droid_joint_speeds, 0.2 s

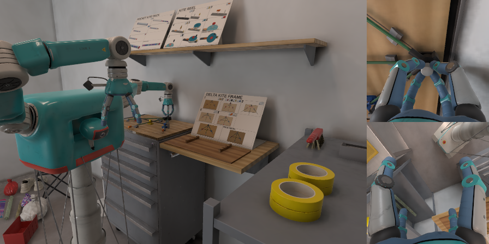R joints 116 56 -77 99 122 -98 -19, 394 -143 270, 0 0 -100, 0 100 0, 126, tips 0 -73 123, 72 0 123, 0 72 123, -72 0 123. L joints 107 138 -122 57 -79 85 56, 15 830 66, 0 0 -100, -49 87 0, 16, tips 0 14 123, 16 0 122, 0 -16 123, -14 0 123. Torso joints 483. Base. Camera 891 -707 431, -42 87 -24, 90 44 0

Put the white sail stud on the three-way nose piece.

[0.00, 0.00, 0.00, 0.00, 0.00, 0.00, 0.00, 0.00, 0.000, 0.000, 0.000, 0.000, 0.000, 0.000, 0.000, 0.000, 0.000, 0.000, 0.000, 0.000, 0.05, 0.00, -0.10, -0.02, 0.02, -0.06, -0.02, 0.99, 0.000, 0.000, 0.000, 0.000, 0.000, 0.000, 0.000, 0.005, 0.000, 0.000, 0.000, 0.000, 0.000, 0.000, 0.000, 0.00]
